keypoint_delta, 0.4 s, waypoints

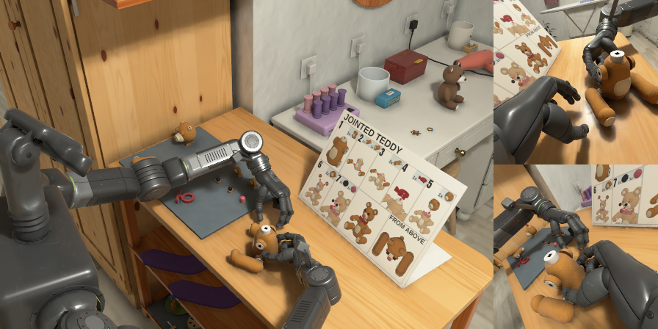R 56 984 935, -79 42 44, 47 -3 88, 28, tips 17 19 124, 15 78 126, 6 45 62, -10 43 56, -22 42 51. L 60 995 1051, -13 88 -45, -86 13 50, 47, tips 15 -16 124, 24 -77 125, 7 -78 126, -10 -41 66, -22 -39 60. Base. Camera 1028, 0 61 80, 100 1 0

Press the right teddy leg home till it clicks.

R500501500507500513492501486t499523494i503475495m500500500r500500500l501499500 L498519493487492490501499495t499501500i500501500r500500500l500500500 B501500500
